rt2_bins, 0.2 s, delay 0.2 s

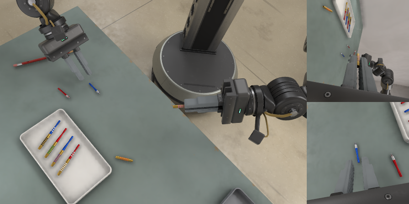R 526 -521 39, 47 50 -73, 73 -68 0, 16. L 644 -249 141, 6 -97 -25, -20 -26 95, 6. Camera 875 -381 636, -42 9 -90, -4 99 11

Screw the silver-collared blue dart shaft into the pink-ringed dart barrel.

0 132 132 122 128 128 128 218 128 128 128 128 128 128 255
